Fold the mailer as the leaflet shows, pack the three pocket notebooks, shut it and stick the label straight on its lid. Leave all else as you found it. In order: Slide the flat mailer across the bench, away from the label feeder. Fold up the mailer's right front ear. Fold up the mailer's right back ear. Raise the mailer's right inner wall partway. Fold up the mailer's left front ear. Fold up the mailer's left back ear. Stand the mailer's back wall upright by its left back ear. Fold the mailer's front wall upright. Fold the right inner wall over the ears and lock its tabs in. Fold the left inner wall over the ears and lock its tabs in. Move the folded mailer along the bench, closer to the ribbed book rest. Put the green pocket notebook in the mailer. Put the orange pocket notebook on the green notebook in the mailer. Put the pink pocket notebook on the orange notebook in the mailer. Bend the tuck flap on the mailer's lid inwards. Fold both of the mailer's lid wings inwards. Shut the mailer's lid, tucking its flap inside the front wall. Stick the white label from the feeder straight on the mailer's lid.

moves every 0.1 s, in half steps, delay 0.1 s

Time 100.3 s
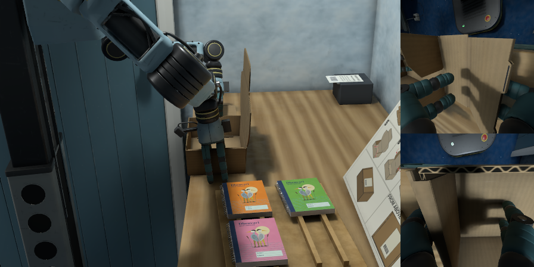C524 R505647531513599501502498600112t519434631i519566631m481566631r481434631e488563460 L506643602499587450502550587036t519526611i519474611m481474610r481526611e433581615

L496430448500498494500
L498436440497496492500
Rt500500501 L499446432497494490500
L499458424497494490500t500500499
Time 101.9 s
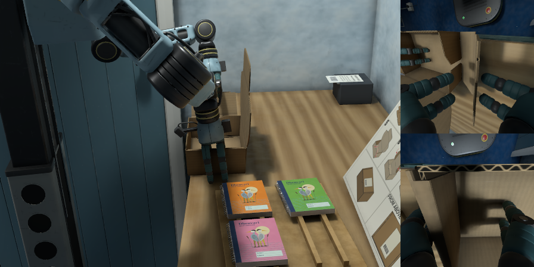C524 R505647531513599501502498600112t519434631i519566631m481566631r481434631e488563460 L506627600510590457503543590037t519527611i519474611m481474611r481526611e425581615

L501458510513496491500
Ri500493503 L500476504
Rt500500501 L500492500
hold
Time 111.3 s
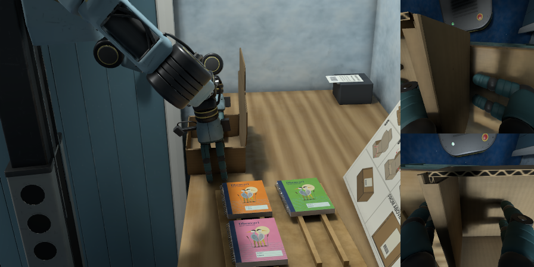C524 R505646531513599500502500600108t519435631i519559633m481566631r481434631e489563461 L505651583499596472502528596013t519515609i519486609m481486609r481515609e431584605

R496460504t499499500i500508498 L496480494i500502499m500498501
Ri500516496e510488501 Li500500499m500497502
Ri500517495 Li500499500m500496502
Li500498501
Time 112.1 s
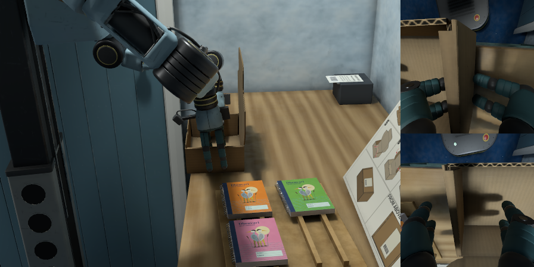C524 R505639532514599498502502600112t518434631i519565631m481566631r481434631e491561461 L505648583500597475502525597012t519515609i519487608m481485609r481515609e430584605

R498480498 Lt500495500i500504501m500505501r500495500
R498454498 Lt500495500m500505500r500495500
R507432489500508500500 L498502500t500498499i500503498m500503498r500497498
R520426477502518502500 Lt500497496i500506494m500505494r500494494
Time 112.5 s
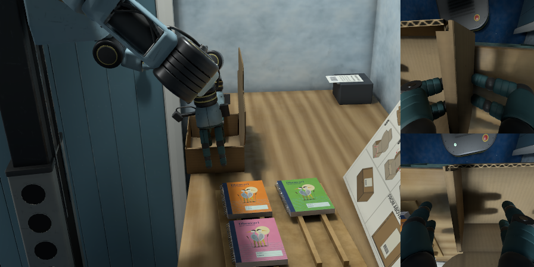C524 R505636532514599498503502600112t518434631i519566631m481566631r481434631e491560460 L505648583500597475502525597007t519512610i519489609m481488610r481512610e430584605

R533444460502530502500 Lt500495494i500509492m500508492r500491492
R545468449502540504500 L500500498
R550488442502544504500 L514500493t500496497m500507495
R552494442502546502500 L533500488500502500500
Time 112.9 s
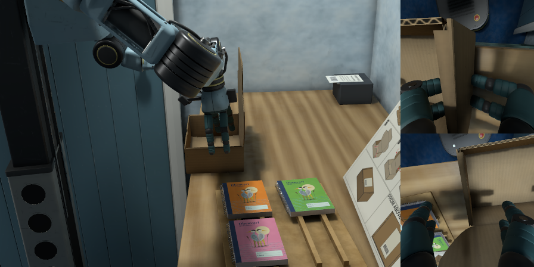C524 R510625526512599497519500598112t518434631i519566631m481566631r481434631e492556453 L505649583500597476502524597005t519511607i519490607m481490607r481511607e430584605

R552496442504546502500 L553500482i500508495r500492495
R552496442504546502500 L563500480
R552496440504546502500 L569500477t500497498i500509494
R552498440502548502500 L571500477500504498500
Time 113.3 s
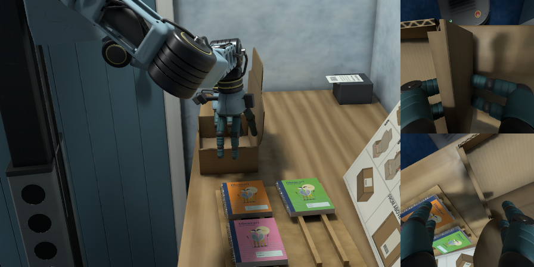C524 R519624516509600497546499589112t518434631i519566631m481566631r481434631e490554447 L513649580499597476502524597005t519510607i519489608m481490607r481511607e439583603

R550498440502548504500 L571498477
R550496442502548504500e497484480 L569498477i500509493
R552496442504546502500 L565498478500504500500
R552494442504546502500 L557498480
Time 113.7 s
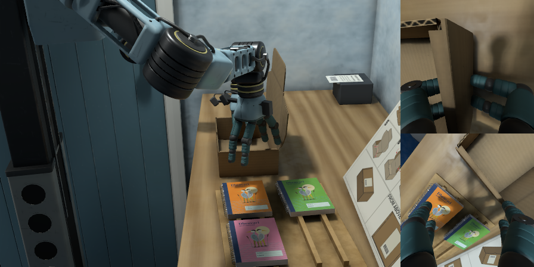C524 R529624505506600496570499571112t518434631i519566631m481566631r481434631e489552442 L527649576499597476503524597005t519510607i519489608m481490607r481511607e453579599

R550496442504546502500 L537498487
R548496443502546502500 L518498493500502498500
R548496443502546502500
R548494443502546502500
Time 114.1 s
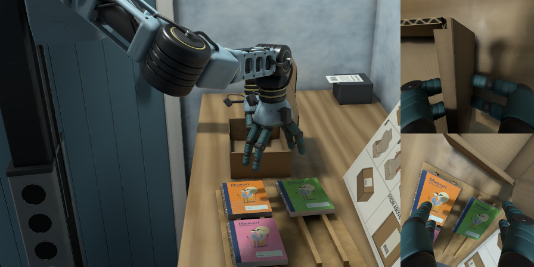C524 R539623494503600498588498548112t518434631i519566631m481566631r481434631e488550439 L535649573498597476505524597005t519511607i519490607m481490607r481511607e462574596

R548494445504546502500
R548496445504544502500
R541496453502538502500
R532496464500530502500
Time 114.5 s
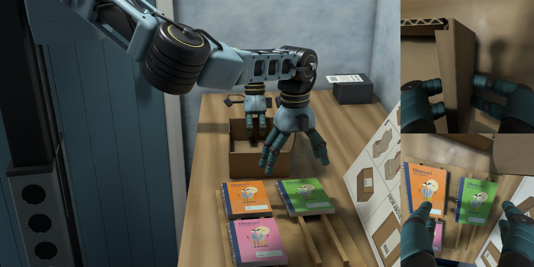C524 R548623484501600499598499521112t518434631i519566631m481566631r481434631e488549439 L535649573499597476505524597005t519511607i519490607m481490607r481511607e462574596

R519496479500518500500
hold
R500498498500502498500
hold
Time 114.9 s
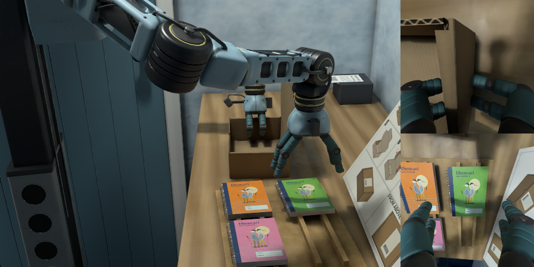C524 R552622479500600500600500507112t518434631i519566631m481566631r481434631e489549439 L535649573499597476505524597005t519511607i519490607m481490607r481511607e462574596

hold
R498498500
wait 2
R496496500
hold
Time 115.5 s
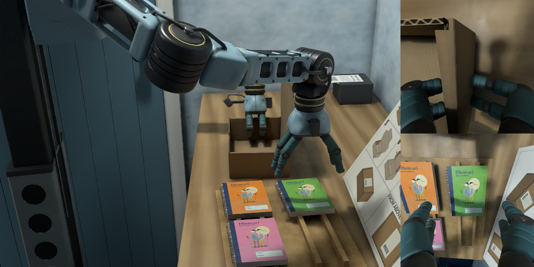C524 R552622478500600500600500507112t518434631i519566631m481566631r481434631e489549439 L535649573499597476505524597005t519511607i519490607m481490607r481511607e462574596

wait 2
Ri500501500
Rt500494497i500507497m500507497r500494497
Rt500484491i500517491m500517491r500484491
Rt500477485i500524485m500524485r500476485
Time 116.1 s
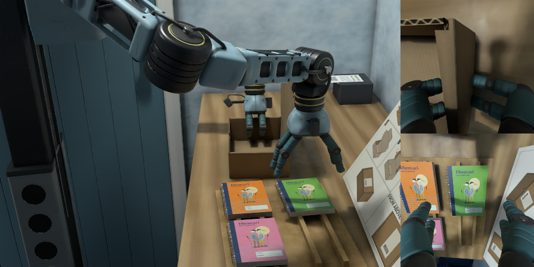C524 R552622478500600500600500507112t518430630i519569630m481569630r481431630e489548439 L535649573499597476505524597005t519511607i519490607m481490607r481511607e462574596

Rt500479485i500522484m500522484r500477484
Rt500487490
Ri500507494
hold
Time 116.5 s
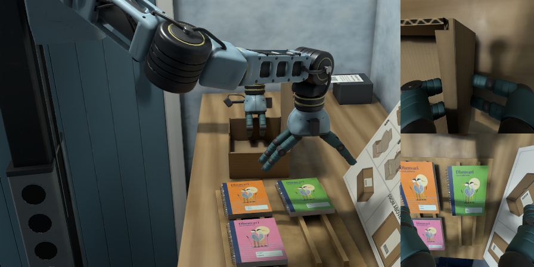C524 R552622478500600500600500507112t518407614i519591616m481592615r481407614e489548439 L535649573499597476505524597005t519511607i519490607m481490607r481511607e462574596

hold
R498504502t500509506i500490506m500491506r500509506 L496484504504502500500t500498499i500506496m500505497r500495497
R498512502t500513509i500487509m500487509r500513509 L496466504508504499500t500499500i500501499m500501499r500499499
R498522500t500513508i500487508m500487508r500513508 L497436508510502499500t500502500i500498500m500498500r500502500
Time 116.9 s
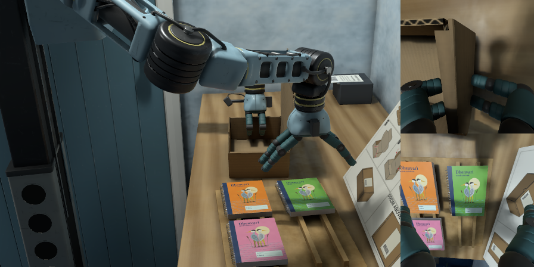C524 R552623478500600500600500507112t518414619i519586619m481586619r481412618e489549439 L535647574499598478506522597005t519511607i519490608m481489608r481511608e461575596

R498530500t500512508i500488508m500489507r500512508 L497410512506500498500t500504500i500496500m500497500r500503500e486510507
R498536500t500511507i500489507m500491505r500511507 L496396524497498492500t500507500i500493500m500493500r500507500
R498540500t500513508i500487508m500486508r500511507 L493394539487496485500t500512501i500487500m500487500r500512501
R500540500t500503501i500497501m500497501r500504502 L488400555479492479500t500509502i500490501
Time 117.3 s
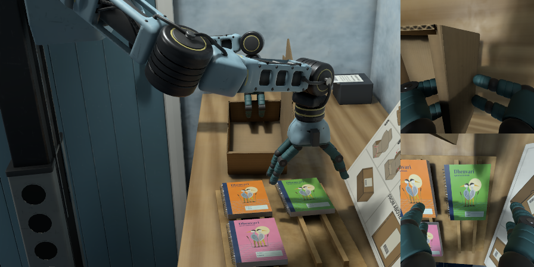C524 R552629478500600500600500507112t518426627i519574626m481575626r481424626e489551441 L535632576502598480507520598016t519517607i519484608m481484608r481516608e458577598

R500538502t500509504i500485506m500485506r500515506 L486408563472492476500m500493501r500506501
R498534502t500504502i500495502m500496502r500505503 L487414567470492474500t500501501m500498501
R498528500t500503502i500497502m500499502 L486420563472492474500
R498524500t500501500i500501500m500501500r500501501 L490434553476492478500
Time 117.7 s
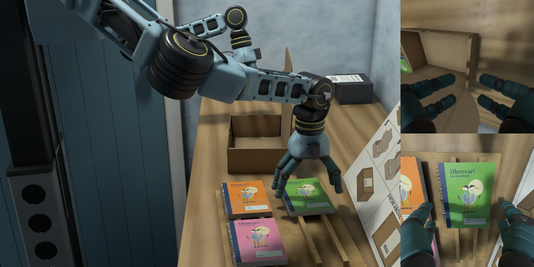C524 R553636478500600500600500507112t518434631i519564631m481565631r481434631e489553444 L533615586518592465506535594032t519524609i519476609m481475609r481524609e449580605

R498520500 L493450539483494483500
R498520500 L496472522489496491500
R498518500m500499500 L497488510
R498516500
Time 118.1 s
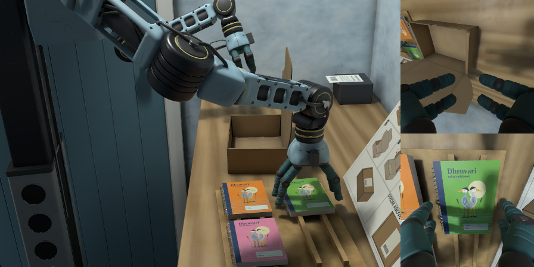C524 R553640478500600500600500507112t518435631i519566631m481565631r481435631e489555446 L532607593528586457506543590032t519524609i519476609m481476609r481524609e443581608

R498514500
hold
hold
hold
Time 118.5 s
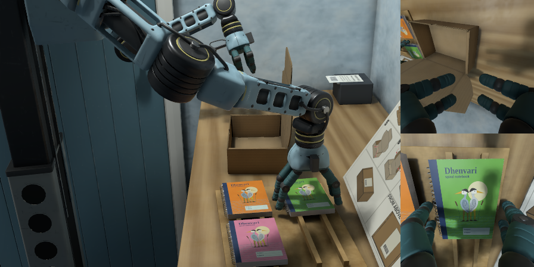C524 R553642478500600500600500507112t518435631i519566631m481565631r481435631e489556448 L532607593528586456506544590032t519524609i519476609m481476609r481524609e443581609

hold
Lt500505507i500495507m500495507r500505507
Lt500517517i500482518m500482517r500518518
Lt500531520i500468521m500468520r500533521
Lt500533514i500468515m500468515r500532515
Li500474506m500474506r500526506
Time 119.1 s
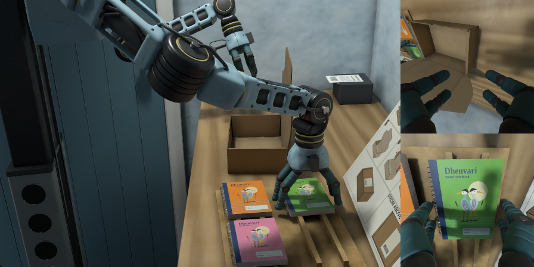C524 R553642478500600500600500507112t518435631i519566631m481565631r481435631e489556448 L532607593528586456506544590065t519541626i519460625m481459625r481540625e443581609

Lt500512501m500486501
hold
hold
Rt500506500i500495500m500495500r500505500
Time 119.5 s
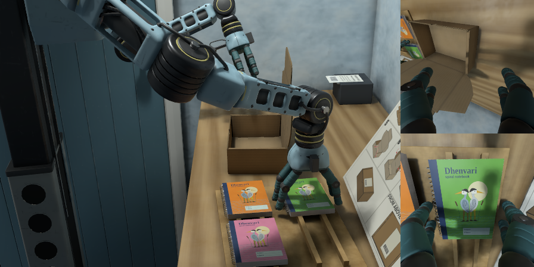C524 R553642478500600500600500507112t518435631i519566631m481565631r481435631e489556448 L532607593528586456506544590112t519566632i519434631m481434631r481566631e443581609

hold
Rt500506500i500495500m500495500r500504500
Rt500499500i500495500m500495500r500504500
Ri500495500m500495500r500504500
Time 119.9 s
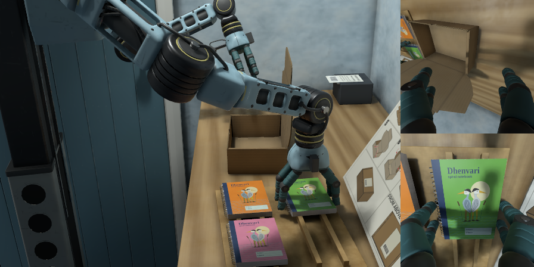C524 R553642478500600500600500507102t518442631i519560631m481559631r481440631e489556448 L532607593528586456506544590112t519566632i519434631m481434631r481566631e443581609

Ri500495500m500495500r500504500
Rt500501500i500499500m500499500r500499500
Rt500507502i500492502m500492502r500508502
Rt500513502i500484502m500483502r500518503
Rt500516502i500477502m500477502r500524503
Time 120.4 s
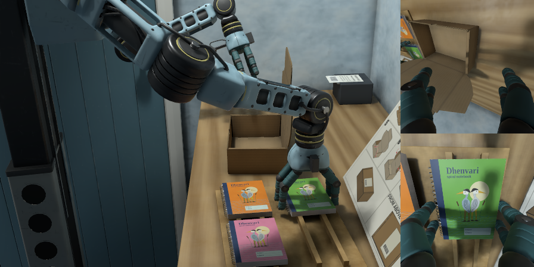C524 R553642478500600500600500507100t518440631i519556631m481556631r481441631e489556448 L532607593528586456506544590112t519566632i519434631m481434631r481566631e443581609

hold
Rt500513502m500477502
R498496500
R498480500e505488492
R498460500
R498434500
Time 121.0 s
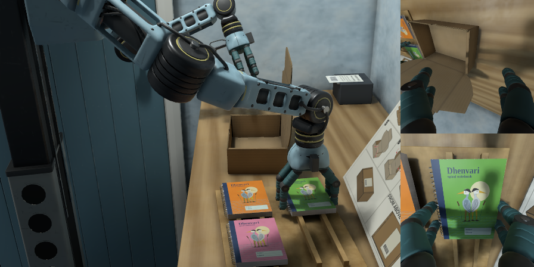C524 R553641478500600500600500507096t518443631i519555632m481555631r481443632e489555447 L532607593528586456506544590112t519566632i519434631m481434631r481566631e443581609

R496420498
R498424500
R498438500
R498462500
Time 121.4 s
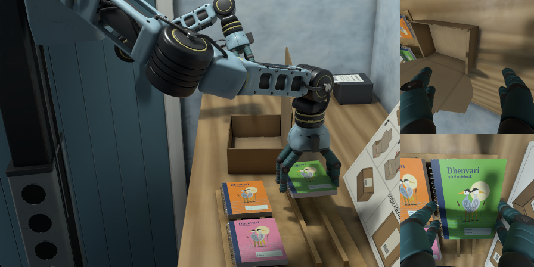C524 R553629478501600500600499507096t518443631i519555632m481555631r481443632e489551441 L532607593528586456506544590112t519566632i519434631m481434631r481566631e443581609

hold
hold
hold
R475498512500506500500
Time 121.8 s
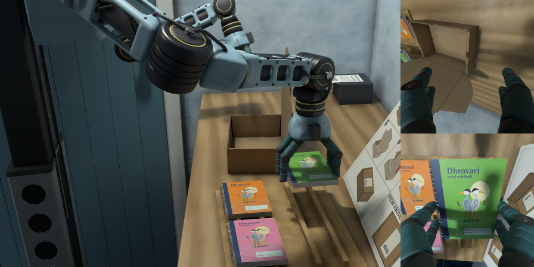C524 R553625478500600500600500507096t518443631i519555632m481555631r481443632e489549440 L532607593528586456506544590112t519566632i519434631m481434631r481566631e443581609

R449500521500510500500
R420502533500514500500
R403502545500516500500
R402502561500518500500
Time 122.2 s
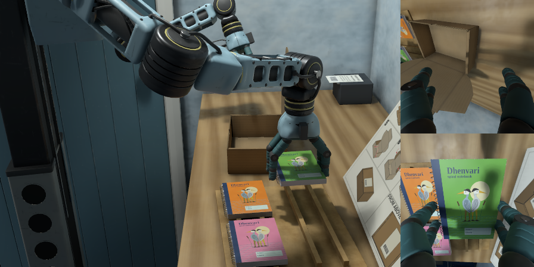C524 R546625481500600500600500502096t518443631i519555632m481555631r481443632e486550437 L532607593528586456506544590112t519566632i519434631m481434631r481566631e443581609

R413502580500516502500e492514507
R439500600502512502500e512522535
R466498615502508502500e528528560
R488498621e537530580
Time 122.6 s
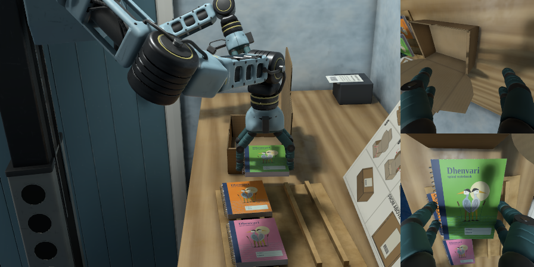C524 R530625494500600500600500492096t518443631i519555632m481555631r481443632e484552437 L532607593528586456506544590112t519566632i519434631m481434631r481566631e443581609

R500496622
R506494624500500500500
R508494624
R508494624
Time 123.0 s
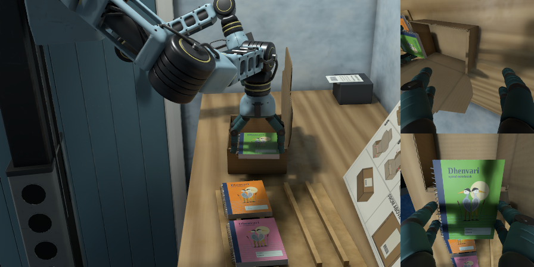C524 R530625516500600500599500490096t518443631i519555632m481555631r481443632e490558452 L532607593528586457506544590112t519566632i519434631m481434631r481566631e443581609

R510498622
R508506616
R507520602
R504548566
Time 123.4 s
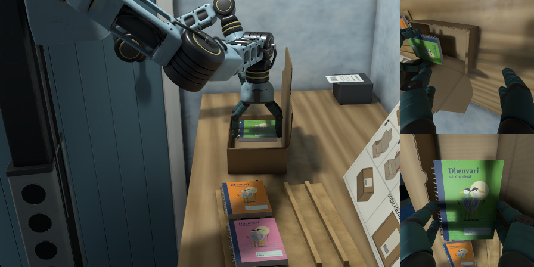C524 R532625539499600499599501490096t518443631i519555632m481555631r481443632e495559473 L532607593528586457506544590112t519566632i519434631m481434631r481566631e443581609

R502572532
R498584506
R498580496
R498562494
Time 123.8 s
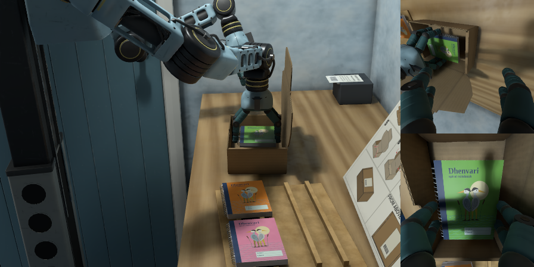C524 R533637548499600499599501490096t518443631i519555632m481555631r481443632e492560487 L532607593528586456506544590112t519566632i519434631m481434631r481566631e443581609

R500544494
R498524496
hold
hold
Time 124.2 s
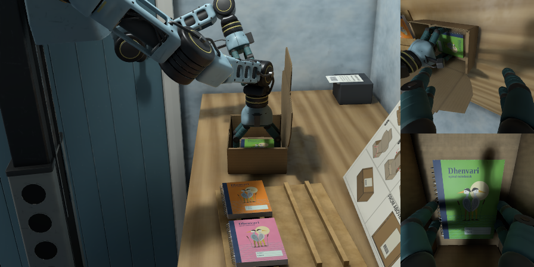C524 R533646548500600500600500490096t518443631i519555632m481555632r481443632e490562491 L532607593528586456506544590112t519566632i519434631m481434631r481566631e443581609

hold
hold
Rt500507502i500489502m500489502r500511502
Rt500501500i500501500m500501500r500501500
Rt500498500i500502500m500502500r500498500
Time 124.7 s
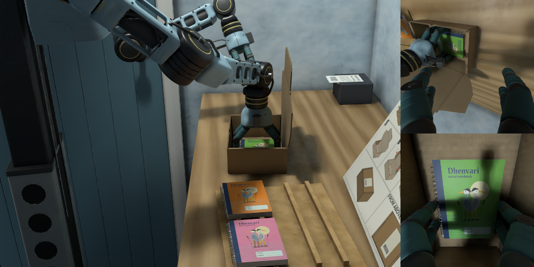C524 R533646548500600501600500490097t518443631i519556632m481556632r481442632e490562490 L532607593528585456506544590112t519566632i519434631m481434631r481566631e443581609

Rt500497500i500503500m500503500r500497500
hold
hold
R498488498i500502500m500502500
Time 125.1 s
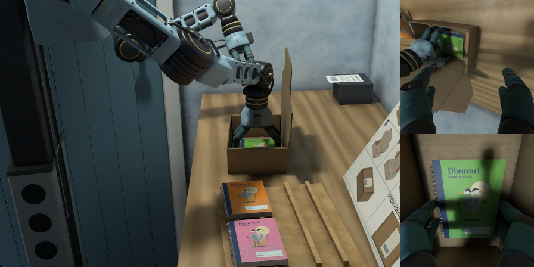C524 R533646548500600500600500490104t518439631i519559631m481559631r481439632e490562491 L532607593528585456506544590112t519566632i519434631m481434631r481566631e443581609

R498472498t500499500e513490487
R500446498
R500422498m500501500
R497406488
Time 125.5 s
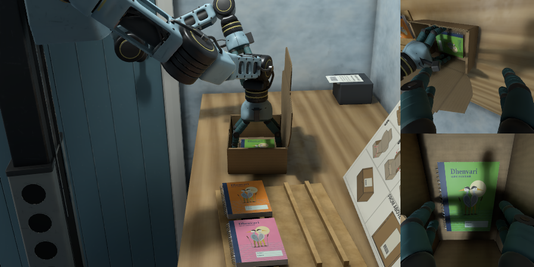C524 R533640548500600500600500490106t518438631i519561631m481561631r481439632e492561488 L532607593528585456506544590112t519566632i519434631m481434631r481566631e443581609

R492400472500498500500r500499500
R486418445500496500500
R480450413500494500500
R474478387498494502500e490494388
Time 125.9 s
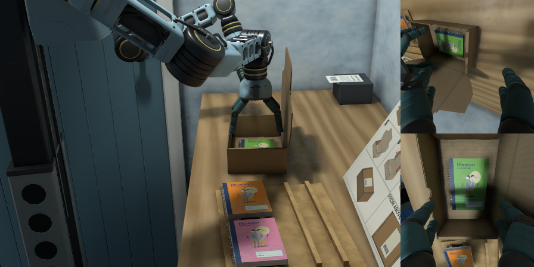C524 R532624542501600500600499492106t518438631i519561631m481561631r481438632e495559477 L532607593528585456506544590112t519566632i519434631m481434631r481566631e443581609

R472494376498492502500
R471498374498492502500
R472498376500492502500
R472498376500492502500
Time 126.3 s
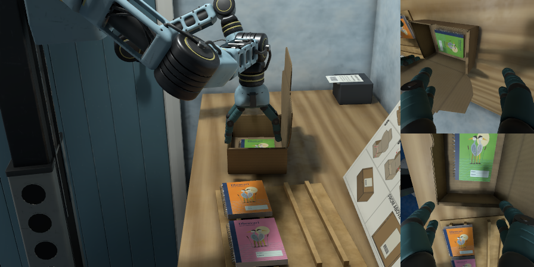C524 R527622520501600500600499496106t518438631i519561631m481561631r481438631e492558456 L532607593528585456506544590112t519566632i519434631m481434631r481566631e443581609

R472498376498492502500
R474498376498492502500
R472498380498494502500
R477498393498494500500
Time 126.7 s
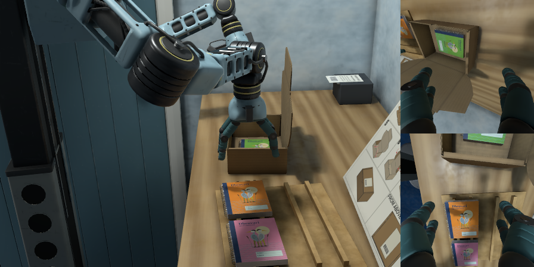C524 R522622498500600500600500501106t518438631i519561631m481561631r481438631e483553436 L532607593528585456506544590112t519566632i519434631m481434631r481566631e443581609

R480498415
R486498445500496500500
R492498472
hold
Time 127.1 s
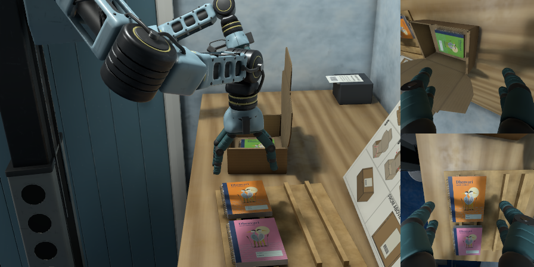C524 R519622483501600500600499504106t518438631i519561631m481561631r481438631e475546425 L532607593528586456506544590112t519566632i519434631m481434631r481566631e443581609

hold
hold
R500520500t500496500i500504500m500504500r500497500
R500540500e507512512
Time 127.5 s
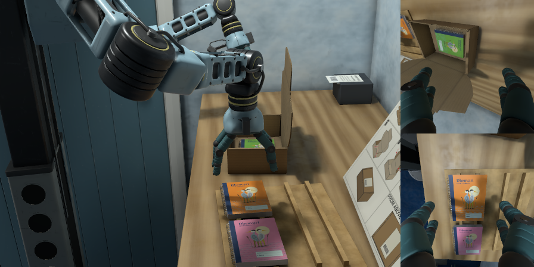C524 R519622483500600500600500504107t518438631i519561631m481562631r481438631e474546424 L532607593528586456506544590112t519566632i519434631m481434631r481566631e443581609

R500562498e507520518
R502572498e507526522
R500568498
R498556500
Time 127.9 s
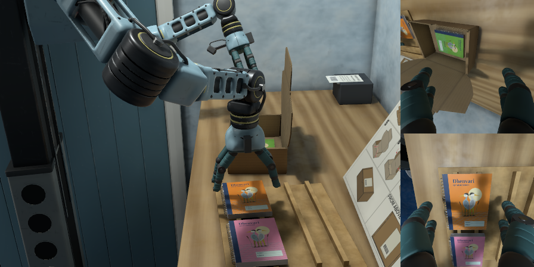C524 R520633483500600500600500504112t518434631i519565631m481566631r481435631e475549427 L532607593528586456506544590112t519566632i519434631m481434631r481566631e443581609

R498544500
R498536500
R498520502
R498508502
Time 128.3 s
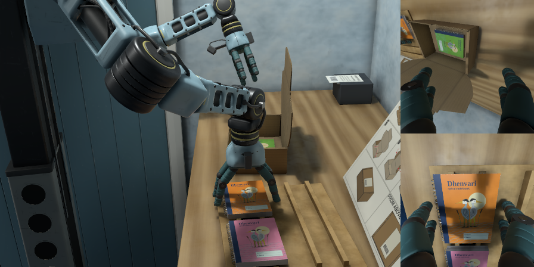C524 R520641483500600500600500504112t518434631i519565631m481566631r481435631e475553429 L532607593528586456506544590112t519566632i519434631m481434631r481566631e443581609

hold
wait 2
Rt500505500i500495500m500495500r500504500
hold
Rt500504500r500504500
